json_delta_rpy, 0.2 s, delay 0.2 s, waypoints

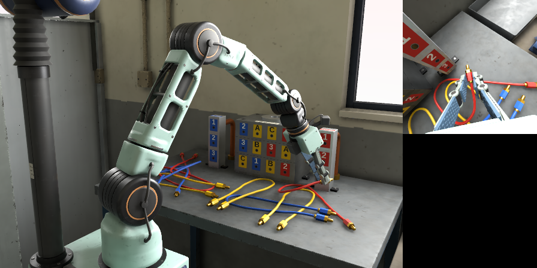R 618 -231 80, 44 -28 -85, -53 -85 1, 17. Base. Camera -515 -555 474, 81 55 -23, 56 -83 0

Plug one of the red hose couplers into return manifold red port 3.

{"arm": {"position": {"x": 17.2, "y": 12.5, "z": -12.9}, "rotation": {"roll": 0.1, "pitch": -0.2, "yaw": 17.7}, "grip": 0.00}, "base": {"forward": 0.1, "left": 0.8, "turn_left": 0.0}}
